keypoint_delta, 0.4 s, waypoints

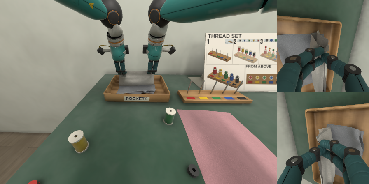R 63 156 457, -1 89 45, -1 45 -89, 0, tips 0 -2 145, 12 3 146, -12 4 147. L -79 159 459, 2 90 44, 1 -44 90, 0, tips 0 5 146, 12 -6 147, -12 -5 147. Base. Head 3 32. Camera 259, 0 53 85, 100 0 0

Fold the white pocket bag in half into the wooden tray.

R500515488500499500500503492t500524484i500483491m500480489 L500515485499501500499501500t500474484i500521489m500520489 B500500500 E501500
